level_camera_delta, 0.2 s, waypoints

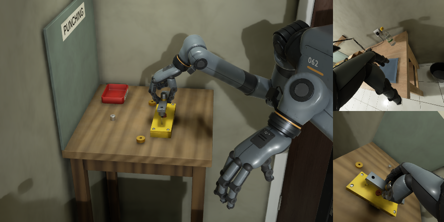R -12 724 1334, -1 100 0, -99 -1 10, 23, tips 17 26 123, 25 65 124, 6 65 125, -14 42 56. L 163 568 681, 0 100 0, 90 0 44, 96, tips 17 13 122, 29 -106 123, 6 -107 125, -18 -107 121. Base. Camera 822, 0 50 87, 100 0 0

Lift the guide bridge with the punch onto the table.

R497480500500500500485t502520494i499490497m500488495r500500500 L501500500 B500500500
